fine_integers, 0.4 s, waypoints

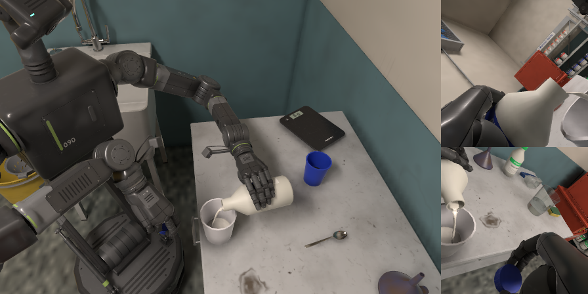R 421 -32 178, -1 0 -100, 100 -2 -1, 33, tips 16 22 124, 24 71 126, 6 70 125, -10 43 56, -22 41 51. L 555 184 146, 66 -37 -65, -47 47 -75, 73, tips 17 -5 124, 20 -98 126, 4 -87 125, -12 -88 122, -28 -89 109. Camera 782 -261 880, -43 54 -72, 79 62 0
42106,-3169,17817,-22387,-21896,60,3334,1579,2201,12432,2381,7068,12557,631,7002,12546,-991,4312,5554,-2171,4148,5076,55509,18401,14555,-10544,22496,-9300,7270,1677,-468,12393,2026,-9757,12632,380,-8719,12549,-1234,-8829,12184,-2778,-8945,10858

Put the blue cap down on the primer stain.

42080,-3185,17826,-22295,-21992,34,1881,1729,4409,11828,2261,5825,12264,662,6000,12232,-1024,4256,5561,-2131,4147,5074,55468,18482,14319,-11389,22816,-10136,5851,1703,-4112,11891,2033,-8146,12874,419,-7349,12297,-1185,-8486,12181,-2780,-8760,10907
